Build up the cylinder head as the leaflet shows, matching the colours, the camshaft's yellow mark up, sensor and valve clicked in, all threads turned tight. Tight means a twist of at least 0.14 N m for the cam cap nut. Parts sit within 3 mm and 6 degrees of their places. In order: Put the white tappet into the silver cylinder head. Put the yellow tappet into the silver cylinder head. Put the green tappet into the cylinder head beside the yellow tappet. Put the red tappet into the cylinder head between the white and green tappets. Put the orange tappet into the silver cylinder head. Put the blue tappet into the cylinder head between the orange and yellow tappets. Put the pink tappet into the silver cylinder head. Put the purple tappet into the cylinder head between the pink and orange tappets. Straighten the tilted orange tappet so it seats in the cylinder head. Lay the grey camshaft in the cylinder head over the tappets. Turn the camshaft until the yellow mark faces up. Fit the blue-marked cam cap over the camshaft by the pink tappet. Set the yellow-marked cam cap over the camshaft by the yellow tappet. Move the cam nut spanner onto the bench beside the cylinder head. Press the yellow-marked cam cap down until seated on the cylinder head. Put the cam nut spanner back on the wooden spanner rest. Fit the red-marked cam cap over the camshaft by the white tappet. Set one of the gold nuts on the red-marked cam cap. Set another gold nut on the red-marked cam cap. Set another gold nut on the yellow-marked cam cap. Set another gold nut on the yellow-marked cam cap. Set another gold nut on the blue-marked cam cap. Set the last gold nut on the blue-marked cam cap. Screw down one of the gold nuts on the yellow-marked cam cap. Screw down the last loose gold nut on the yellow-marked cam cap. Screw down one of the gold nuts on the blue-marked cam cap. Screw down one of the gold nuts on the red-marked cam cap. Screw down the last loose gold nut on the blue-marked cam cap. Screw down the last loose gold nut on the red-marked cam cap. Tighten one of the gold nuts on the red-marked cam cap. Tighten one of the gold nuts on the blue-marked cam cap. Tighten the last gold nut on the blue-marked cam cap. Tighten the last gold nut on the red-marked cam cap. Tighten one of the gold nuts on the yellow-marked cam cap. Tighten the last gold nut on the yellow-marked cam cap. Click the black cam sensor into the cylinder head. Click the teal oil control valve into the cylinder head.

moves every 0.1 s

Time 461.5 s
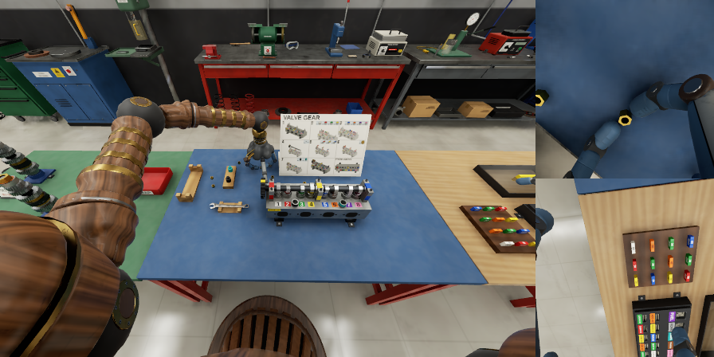C548 R716607313500600500579500561195t500390679i645500658m500610679r355500658e667535219 L492672425501600500402501482023t500522663i646500657m500479663r354500658e414564365 E510548

Lt500498500m500503500
L499501499t500495500m500505500
hold
Lt500496500m500505500
Lt500496500m500505500
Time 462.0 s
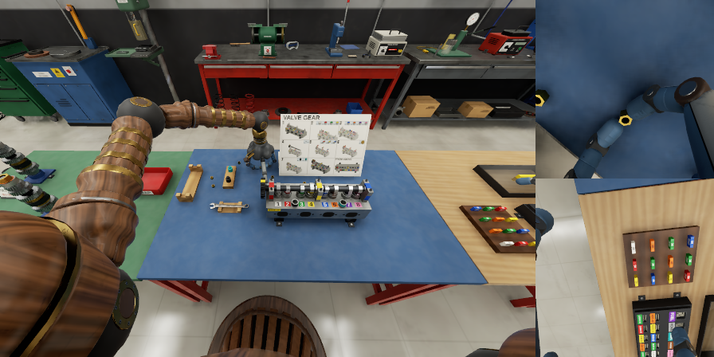C548 R716607313500600500579500561195t500390679i645500658m500610679r355500658e667535220 L492672425501600500402501482014t500517662i646500657m500483663r354500658e414564365 E510548

Lt500496500m500505500
Lt500501500m501500500
Lt500499499i498500502m500503498
Lt500497497i493500506m500506495r504500503
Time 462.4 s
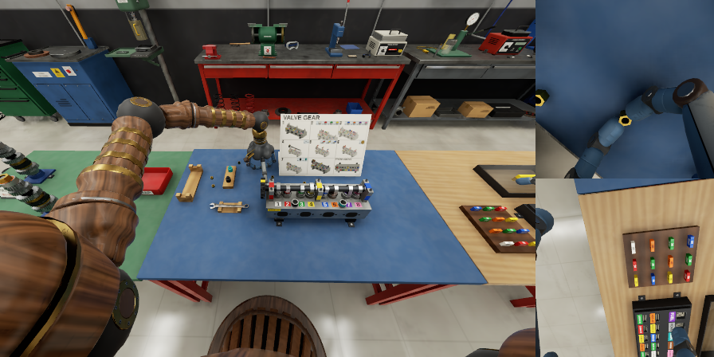C548 R716607313500600500579500561195t500390679i645500658m500610679r355500658e667535220 L492672425501600500402501482010t500515662i646500658m500485662r354500658e414564365 E510548

L499499499t500496497i493500506m500507495r509500507
L499493499i492500506
L499485498500501500500i492500506r508500506
L499475494500505500500t500496498i492500506r508500506e498486499
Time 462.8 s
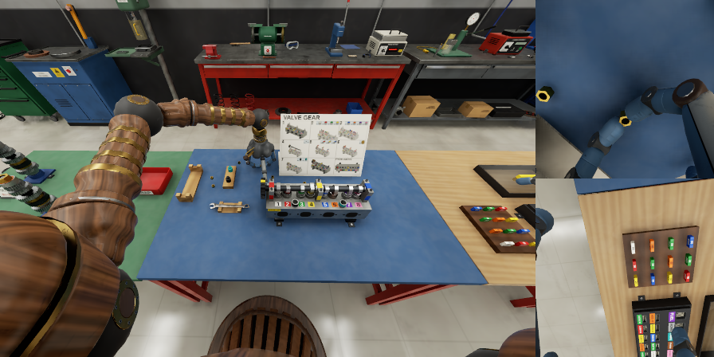C548 R716608313500600500579500561195t500390679i645500658m500610679r355500658e667535219 L492668424501600500401500483008t500515662i636500666m500487661r364500666e413562365 E510548

L500467488500509500500i492500505r508500505e495477497
L499459478500515500500i492500505r508500505e488473494
L498455468500521500500i492500505r508500505e484473492
L495453461500527500500t500496497i492500505r508500505e479472489
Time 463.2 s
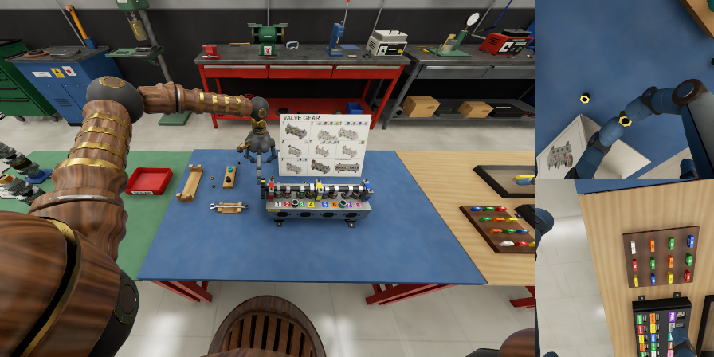C548 R716608313500600500579500561195t500390679i645500658m500610679r355500658e667535219 L492650414501600501400500510008t500514662i626500672m500486661r374500672e407550362 E510548

L493455456499530500500i491500505r509500505e478472487
L492457452499532500500e478473485
L493459450499534500500e480476485
L497461449498534501500i497500501r503500501e485479487
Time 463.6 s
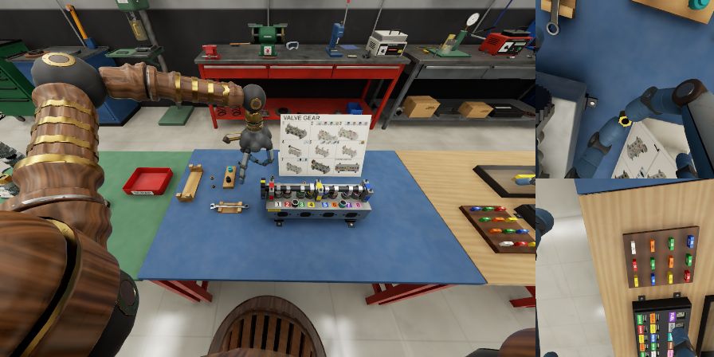C548 R716608313500600500579500561195t500390679i645500658m500610679r355500658e667535220 L489632393500600501417500556008t500514662i619500676m500486661r381500676e396538355 E510548

L503464448498532501500e491482490
L514473450498529500500i497500501r503500501e501488496
L525482455498525500500e513493504
L530494466499519500500e523500511
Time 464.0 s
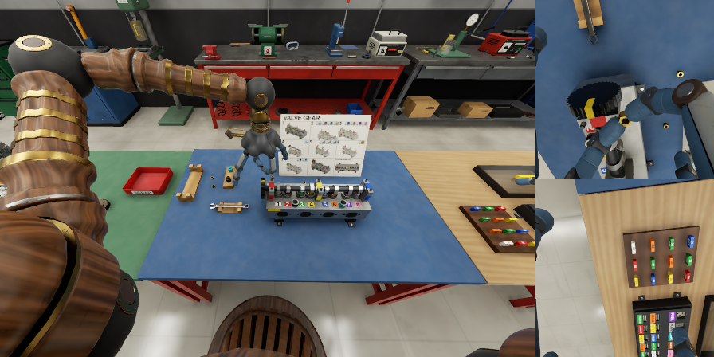C548 R716608313500600500579500561195t500390679i645500658m500610679r355500658e667535220 L497622374500600500446500584008t500514662i616500677m500486661r384500677e395530352 E510548

L529504477499513500500e525506514
L519510488499507500500
L508511495499503500500
L501507498
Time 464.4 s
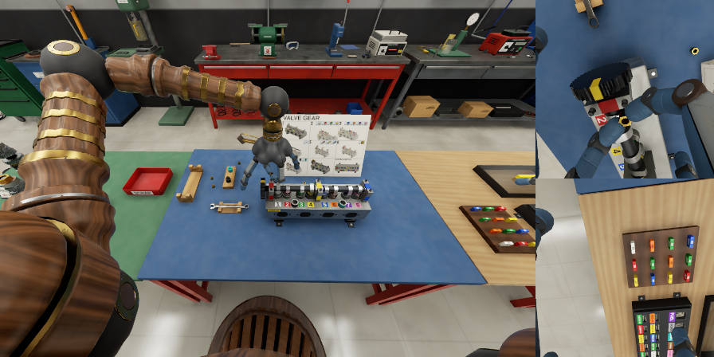C548 R715608313500600500579500561195t500390679i645500658m500610679r355500658e667535220 L504626369499600499455500589008t500514662i615500677m500486661r385500677e402533356 E510548

hold
L499499499500500499500
hold
hold
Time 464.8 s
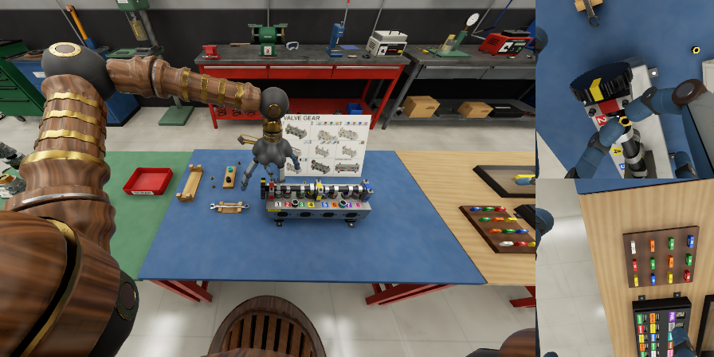C548 R716608313500600500579500561195t500390679i645500658m500610679r355500658e667535220 L504626369500600499455501589008t500514662i615500677m500486661r385500677e402534356 E510548

L498502500
L498505499
L498506499
L499506499
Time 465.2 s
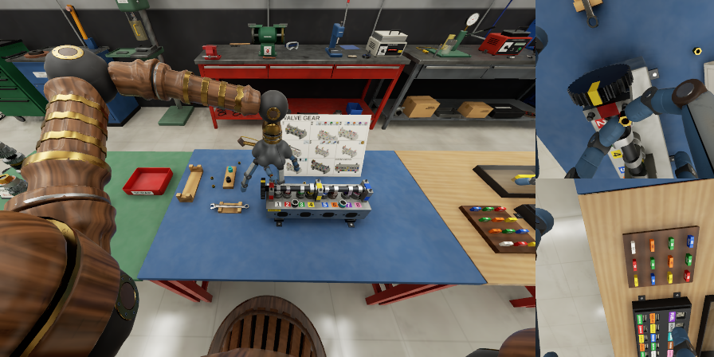C548 R716608313500600500579500561195t500390679i645500658m500610679r355500658e667535220 L504628369500600499455501589008t500514662i615500677m500486661r385500677e402535357 E510548

L499506499
L499506499
L499506499
L499505499e502503502
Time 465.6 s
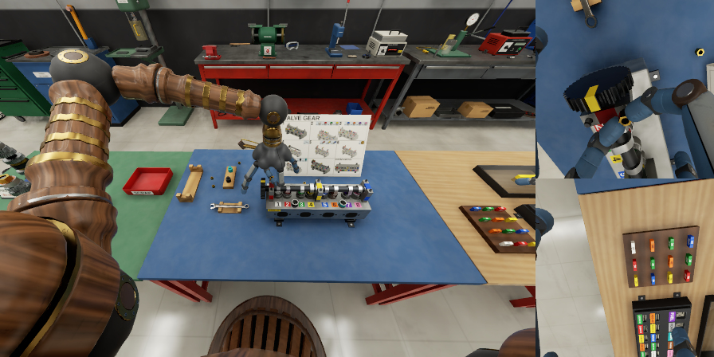C548 R716608313500600500579500561195t500390679i645500658m500610679r355500658e667535220 L504631369500600499455501589008t500514662i615500677m500486661r385500677e402537357 E510548

L499503499e502500501
Lt500496497m499505497
hold
L499500499
Lt500497498m500504498
Lt500499499m500502499
L499499499t500501500m500499500
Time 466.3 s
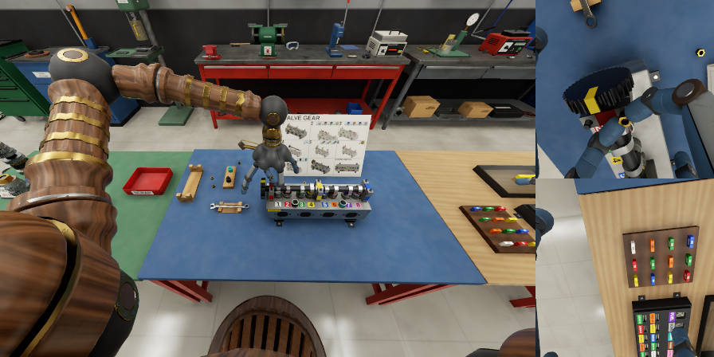C548 R716608313500600500579500561195t500390679i645500658m500610679r355500658e667535220 L504632369500600499455501589008t500514661i615500677m500486661r385500677e403536357 E510548

L499498499t500501500
L499496499t500502500m500498500
L499491499t500502500m500498500
L498486501t500505500i506500497m500495500r494500497
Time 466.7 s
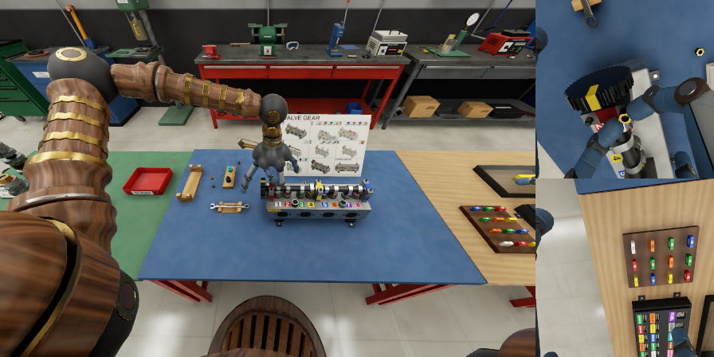C548 R716608313500600500579500561195t500390679i645500658m500610679r355500658e667535220 L504630369500600499455501589013t500517662i615500677m500484662r385500677e402536357 E510548

L493483508i516500491r484500491
L488482518t500503501i520500488m500496501r480500488e492494495
L480489530500501499500i520500488m500497501r480500488e489500495
L473499539t500501501i515500489r484500489e487506496
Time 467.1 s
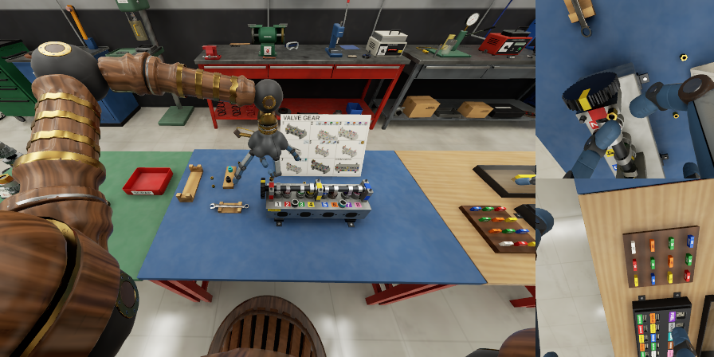C548 R715608313500600500579500561195t500390679i645500658m500610679r355500658e667535220 L499623377501600499455501589022t500521662i635500666m500479662r365500666e398534355 E510548

L468510544500501500500i509500493e486513498
L467516545i504500496r496500496e487517499
L467521544501501500500r497500497e489520500
L467524543501502501500r496500497e492520501
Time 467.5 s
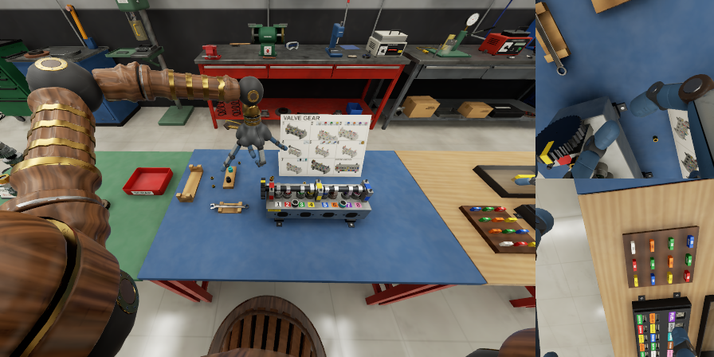C548 R716608313500600500579500561195t500390679i645500658m500610679r355500658e667535220 L486630396501600499457502590024t500522663i641500662m500478663r358500661e392540353 E510548

L467527543r497500497e494522502
L467528543502501500500r497500497e498523504
L468530541502502500500e499524504
L470531540e504523506
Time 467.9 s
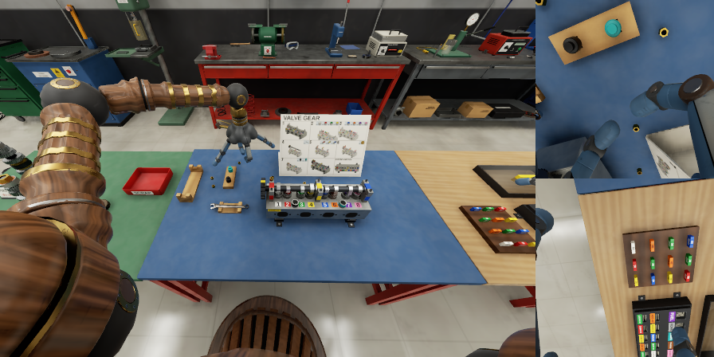C548 R716608313500600500579500561195t500390679i645500658m500610679r355500658e667535220 L472642415501600499459501591024t500522663i641500662m500478663r355500658e390550354 E510548

L473530539
L476529535501501501500
L481526528
L486522521
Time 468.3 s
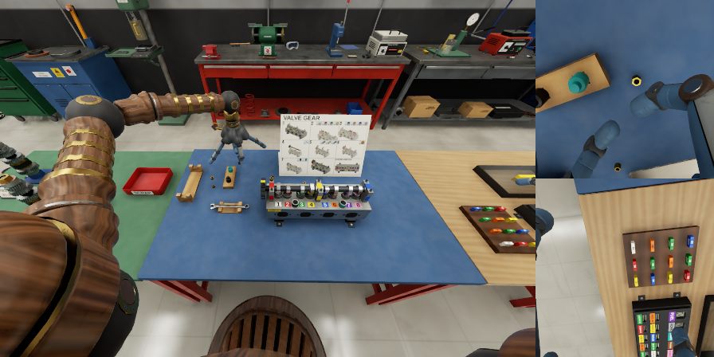C548 R716608313500600500579500561195t500390679i645500658m500610679r355500658e667535219 L462655431500600498461502592024t500522663i641500662m500478663r354500658e392560357 E510548

L492518512502500500500
L497514504e505509503
L499507501e505503502
hold
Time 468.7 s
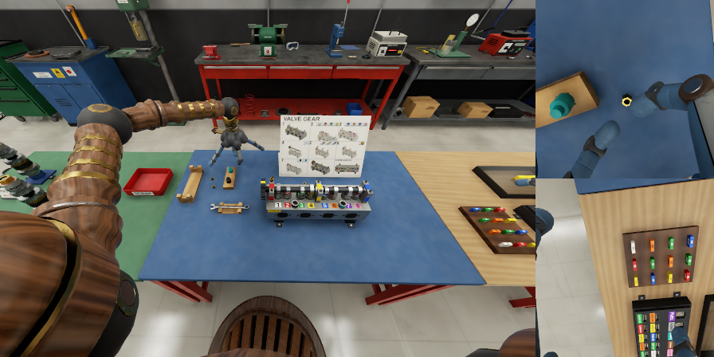C548 R716608313500600500579500561195t500390679i645500658m500610679r354500658e667535219 L460661435500600500461500592024t500522663i641500662m500478663r354500658e394564358 E510548

hold
hold
L499504499500497500500
L500508499500494500500
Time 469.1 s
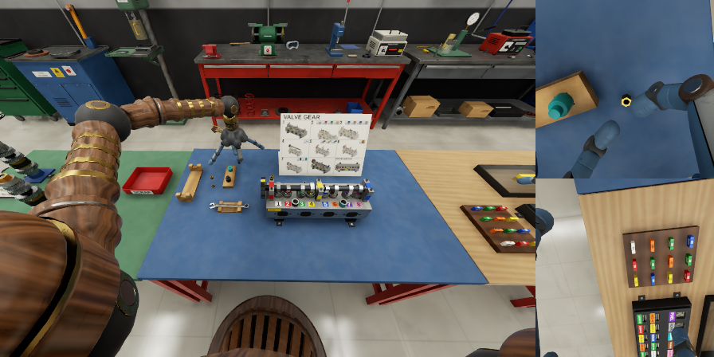C548 R716607313500600500579500561195t500390679i645500658m500610679r354500658e667535220 L460660435500600500459500591024t500522663i641500662m500478663r354500658e394563358 E510548

L501509499500490500500
L502510499500487500500
L503514499501489500500
L502518499501493500500e508510504
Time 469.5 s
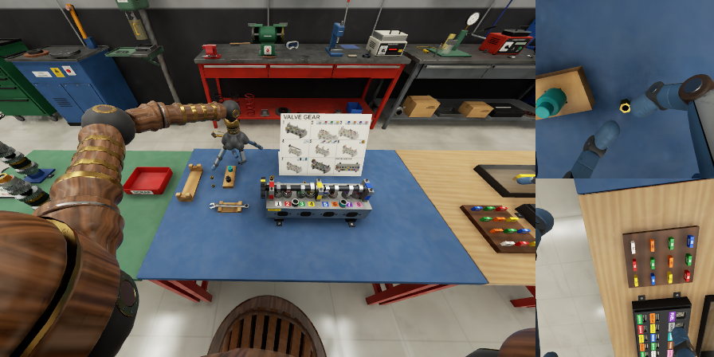C548 R716607313500600500579500561195t500390679i645500658m500610679r354500658e667535219 L461666435500600500445500583024t500522663i641500662m500478663r354500658e395566358 E510548

L500516499500496500500e507509503
L499511499e505509502
L499506499e502506500
Le503502501
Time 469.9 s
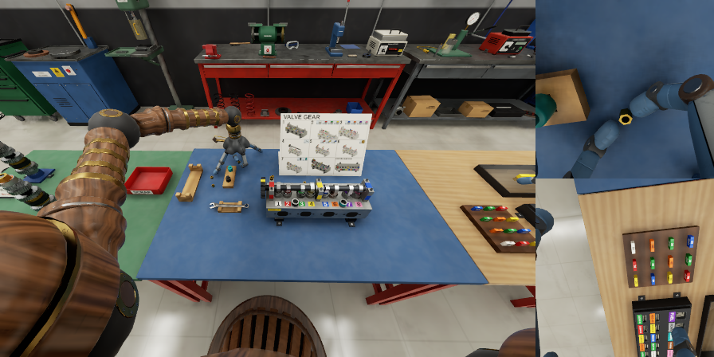C548 R716607313500600500579500561195t500390679i645500658m500610679r354500658e667534219 L461671434500600500442500581024t500522663i641500662m500478663r354500658e396569359 E510548

hold
hold
hold
hold
L499500499t500495500i505500495m500505500
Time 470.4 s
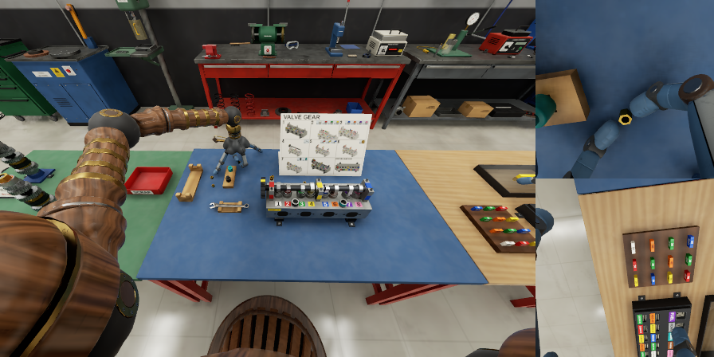C548 R716607313500600500579500561195t500390679i645500658m500610679r354500658e667535219 L461671435500600500442500581024t500522663i641500662m500478663r354500658e396569359 E510548

L499501499
Lt500495500
Lt500495500m500505500
Lt500495500
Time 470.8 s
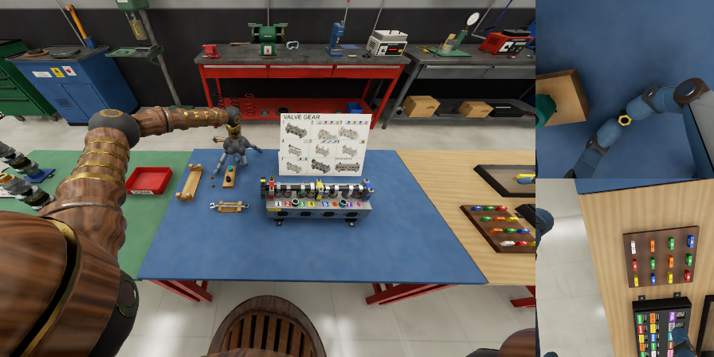C548 R716607313500600500579500561195t500390679i645500658m500610679r354500658e667535220 L461671435500600500442500581012t500516663i640500662m500483662r354500658e396569359 E510548

Lt500495500m500504500
Lt500500499m500502499
Lt500499497i503500497m500505496r504500504
Lt500497496i499500501m500508494r508500506
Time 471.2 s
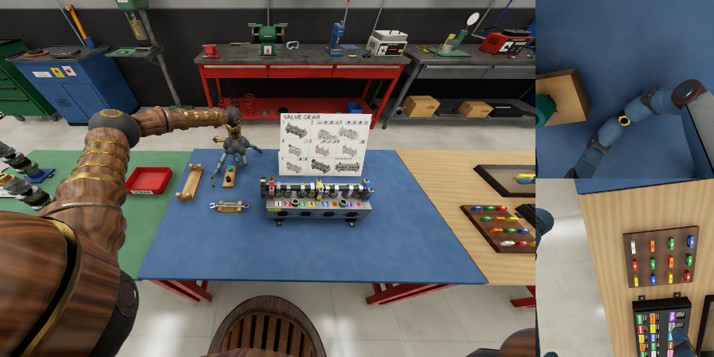C548 R716607313500600500579500561195t500390679i645500658m500610679r354500658e667535220 L461671435500600500442500581009t500514662i640500663m500485662r356500659e396569359 E510548

L499499499t500496497i495500504m500507495
L499492499i493500505r508500506
L499484499i492500506r508500506
Re501502504 L499473498i493500505r508500505e498485499
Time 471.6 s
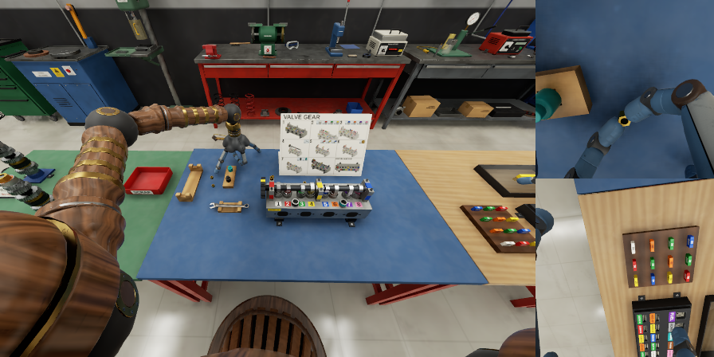C548 R716607313500600500579500561195t500390679i645500658m500610679r354500658e667535219 L461667434500600500442500581008t500514662i633500668m500486661r366500667e396567358 E510548

L499464494i493500504r508500505e497478498
L501457483500495500500i496500502r508500505e490475494
L503454471500489499500i497500502r508500505e484471490
L507455461500481499500i494500503r509500505e484466488
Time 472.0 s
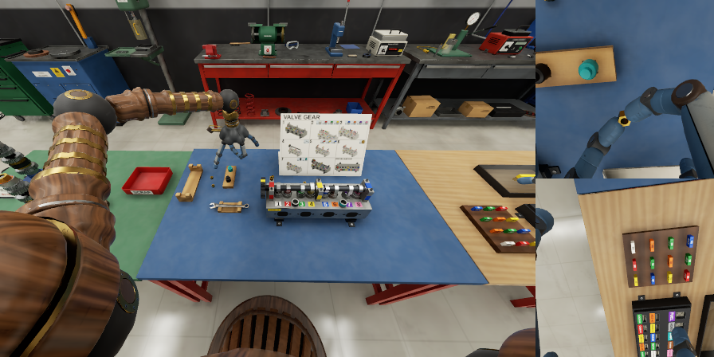C548 R716607313500600500579500561195t500390679i645500658m500610679r354500658e667535219 L463648426500600501433499574008t500514662i627500672m500486661r376500673e390555355 E510548

L512459454499475500500i494500503r509500504e488467488
L517463452498470500500i497500501r508500504e494468490
L521466451498467499500i497500501e498469491
L523470451499466499500i496500502e501470492
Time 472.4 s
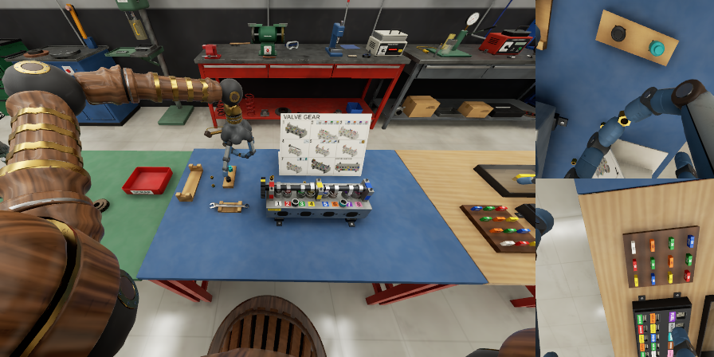C548 R716607313500600500579500561195t500390679i645500658m500610679r354500658e667535220 L471632405500600501407499536008t500514662i621500675m500486661r384500677e385539349 E510548

L526473451499465500500i495500502e507471495
L528476452498465499500e513471497
L531478452498466499500e516472498
L534481451498467499500t500496497i499500501e521473500
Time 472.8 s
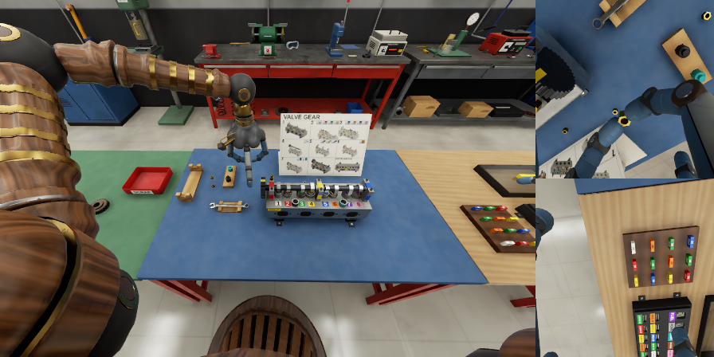C548 R716607313500600500579500561195t500390679i645500658m500610679r354500658e667535220 L484622384500600501401500485008t500514662i616500677m500486661r385500677e389525346 E510548

L536484450499467499500
L536490451499471499500e521495509
L534495453498476500500e517521519
L528503461498483499500e514537523
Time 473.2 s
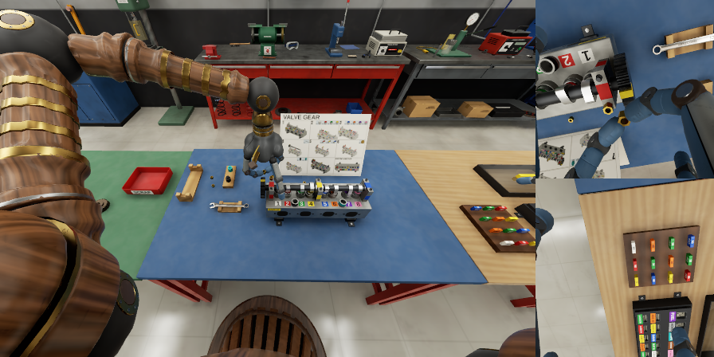C548 R716607313500600500579500561195t500390679i645500658m500610679r354500658e667535220 L498619364499600500415500447008t500514662i616500677m500486661r385500677e397522350 E510548

L521510470499490499500e514534520
L513514481e512521514
L506513490e509512508
L501508496
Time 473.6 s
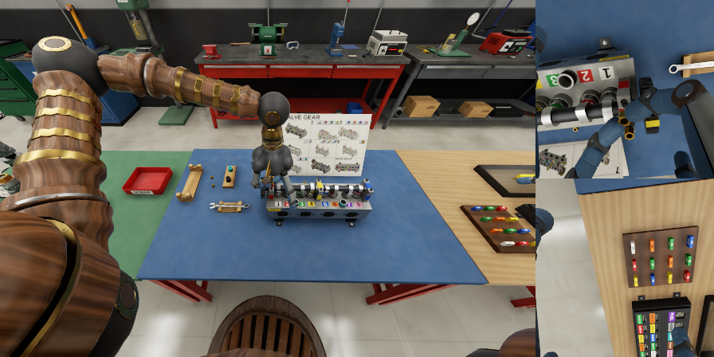C548 R716607313500600500579500561195t500390679i645500658m500610679r354500658e667534220 L504625357500600500419500442008t500514662i616500677m500486661r385500677e401531355 E510548

L499503498
hold
hold
L499502500500499500500
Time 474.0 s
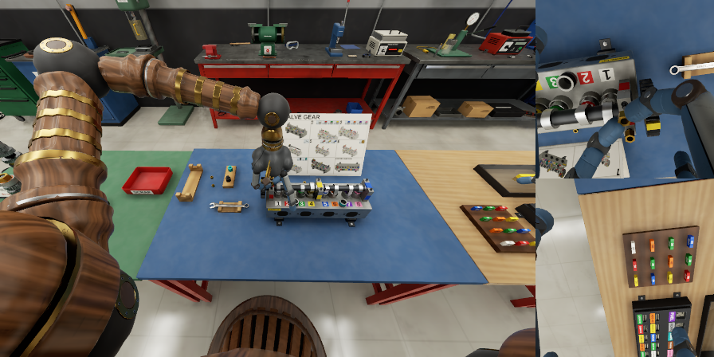C548 R716607313500600500579500561195t500390679i645500658m500610679r354500658e667535220 L504625357500600500419500442008t500514662i616500677m500486661r385500677e401532355 E510548

L498505500
L498506500
L499506500
L499506499
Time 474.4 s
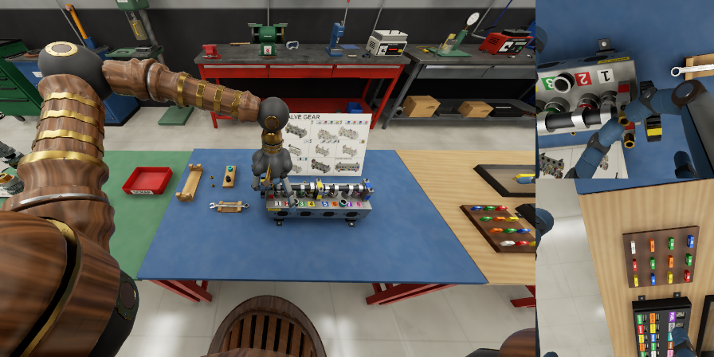C548 R716607313500600500579500561195t500390679i645500658m500610679r354500658e667535220 L504628357500600499419500441008t500514662i616500677m500486661r385500677e402533356 E510548

L499506499
L499506499
L499505499
L498503499
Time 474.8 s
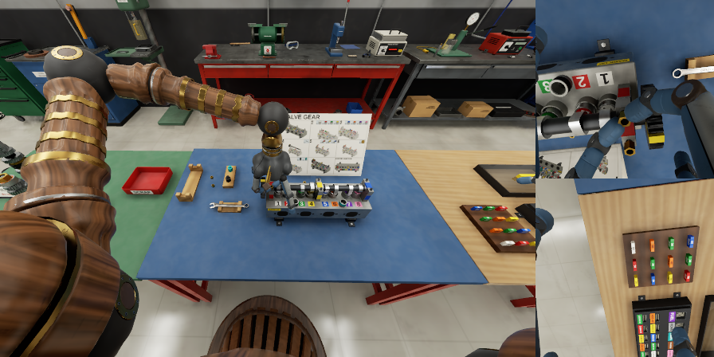C548 R716607313500600500579500561195t500390679i645500658m500610679r354500658e667535220 L504630357500600499419500441008t500514661i616500677m500486661r385500677e402535357 E510548

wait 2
L499500499t500497499m500504498
L499499499t500499499m500502499
L499498499t500501500m500499500
L499496499t500501500m500499500
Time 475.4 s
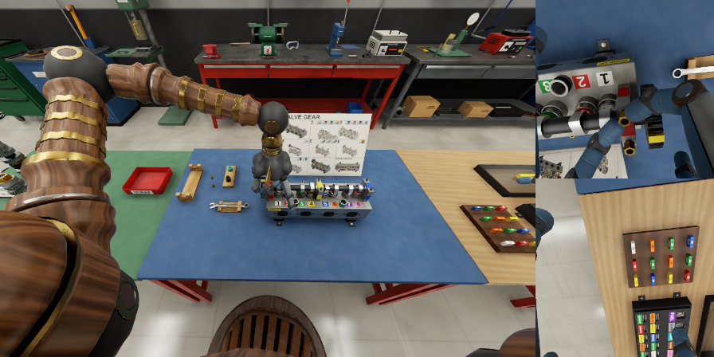C548 R716607313500600500579500561195t500390679i645500658m500610679r354500658e667535220 L504630357500600499419500441010t500514662i616500677m500485662r385500677e402535357 E510548

L498490499t500502500m500498500
L496484500t500502499m500498499e499492497
L487481506t500505500i505500497m500496500r494500497e490489492
L476480513t500505501i517500491m500496501r483500491e479491487
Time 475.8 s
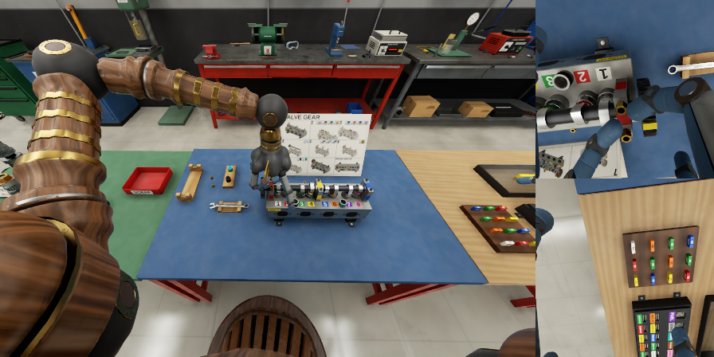C548 R716607313500600500579500561195t500390679i645500658m500610679r354500658e667535220 L501624359500600500419500441015t500517661i617500677m500482661r384500677e399532354 E510548

L462487521500499500500i523500486m500496501r480500488e467498483
L451497528t500502501i520500486r484500490e462504481
L446506532500499500500i513500490r485500489e461509480
L445512533500498500500i508500493m500499501e463513480
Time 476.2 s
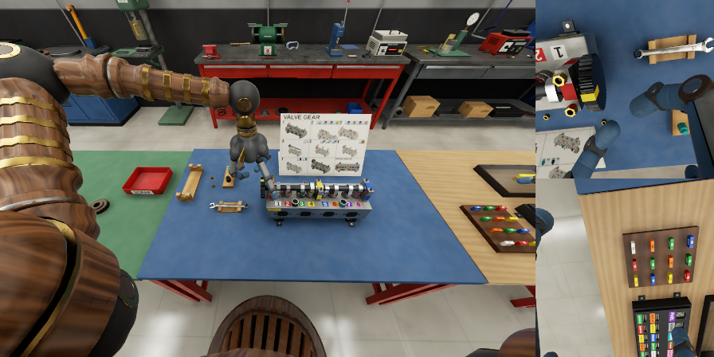C548 R716607313500600500579500561195t500390679i645500658m500610679r354500658e667535220 L482622370500600499420500440023t500521663i641500662m500479662r362500664e382533346 E510548

L446517533500497500500i505500496r492500494e468516482
L447520533500497501500e473515484
L448524532501497501500i504500497r498500498e477516486
L449526532501497501500i502500498e480518488
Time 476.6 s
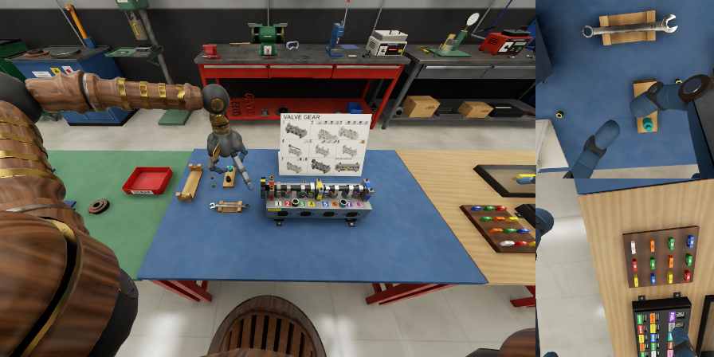C548 R716607313500600500579500561195t500390679i645500658m500610679r354500658e667535220 L460631385500600499422500437023t500521663i645500659m500478663r355500658e369540337 E510548

L450528532501496500500e483521490
L452531532501496501500e486521492
L455533530501497501500i502500498e491522496
L460533528501498501500i503500497e494523499
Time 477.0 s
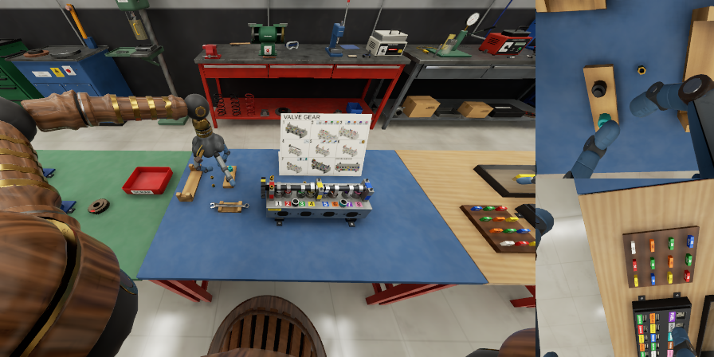C548 R716607313500600500579500561195t500390679i645500658m500610679r354500658e667535220 L439644399501600499425499433023t500521663i644500660m500478663r354500658e362549333 E510548

L470533522502498501500e497521501
L479531515e500519503
L489524508501499500500e502515504
L496517503
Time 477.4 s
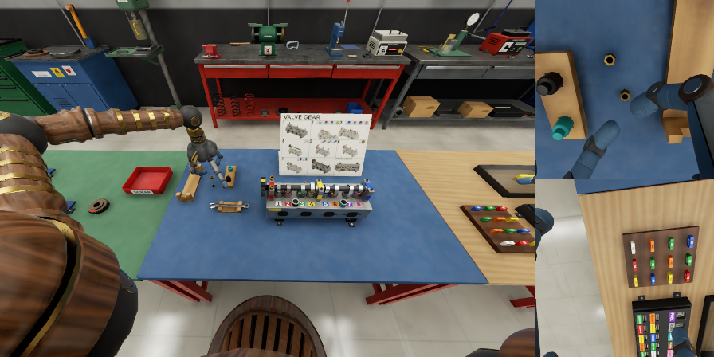C548 R716607313500600500579500561195t500390679i645500658m500610679r354500658e668535220 L429658407501600499427500432023t500521663i643500660m500478663r354500657e361557333 E510548

L499508500
L500502499
hold
hold
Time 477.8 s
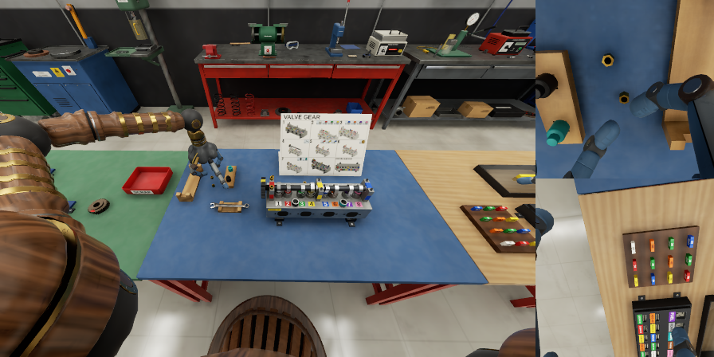C548 R716607313500600500579500561195t500390679i645500658m500610679r354500658e667535220 L429660407500600500427500432023t500521663i643500660m500478663r354500657e361558334 E510548

L499505499
L499512499
L500519499
L500521499501500501500
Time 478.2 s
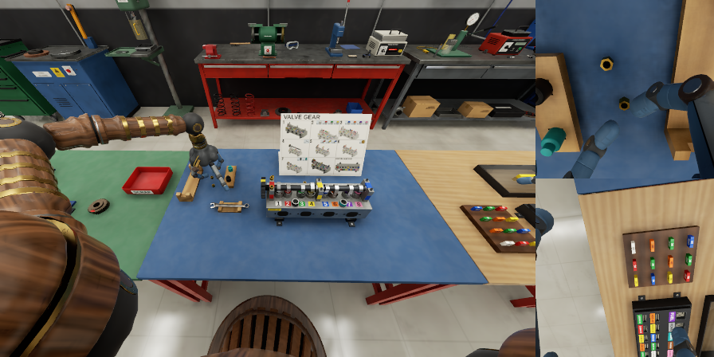C548 R716607313500600500579500561195t500390679i645500658m500610679r354500658e667535220 L429665407500600500427500432023t500521663i643500660m500478663r354500657e361562334 E510548

L500519499e503509506
L499514499
L499507499
L499502499
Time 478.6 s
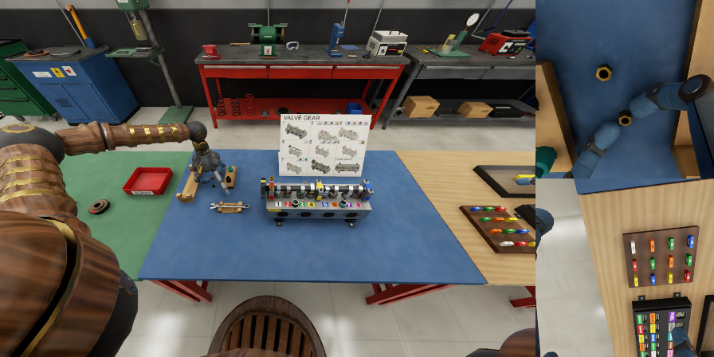C548 R716608313500600500579500561195t500390679i645500658m500610679r354500658e668535220 L430672407499600500427500432023t500521663i643500660m500478663r354500657e362566335 E510548

hold
hold
L499501499t500495500i503500498m500505500
hold
Lt500495500m500505500
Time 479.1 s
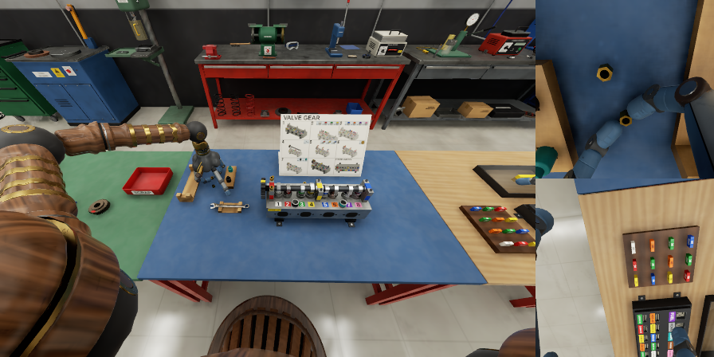C548 R716608313500600500579500561195t500390679i645500658m500610679r354500658e667535220 L430672407499600501427500432015t500517663i645500658m500482663r354500657e362566335 E510548

Lt500495500m500505500
Lt500495500m500505500
Lt500501500m501500500
Lt500499498i499500501m500503497r501500501
